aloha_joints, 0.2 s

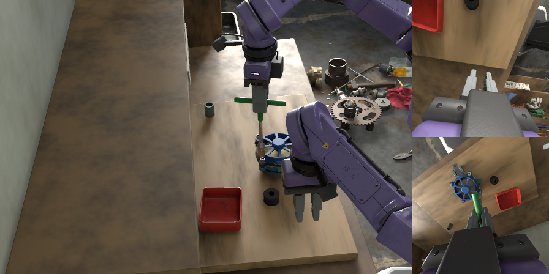R joints 126 16 78 78 -16 -119 -66, 491 -24 233, 0 0 -100, 24 97 0, 11. L joints 112 59 87 120 -31 -121 16, 416 201 131, 0 0 -100, -100 -6 0, 21. Torso joints 607. Base. Camera 538 1027 982, 6 -78 -62, -100 -2 -7
[1.950, 1.023, 1.517, 2.087, -0.544, -2.112, 0.287, 0.22, 2.203, 0.280, 1.368, 1.358, -0.275, -2.082, -1.145, 0.12, 0.607, 0.000, 0.000, 0.000]

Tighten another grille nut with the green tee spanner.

[1.950, 1.024, 1.517, 2.089, -0.544, -2.112, 0.288, 0.22, 2.226, 0.288, 1.368, 1.382, -0.264, -2.080, -1.122, 0.00, 0.607, 0.000, 0.000, 0.000]
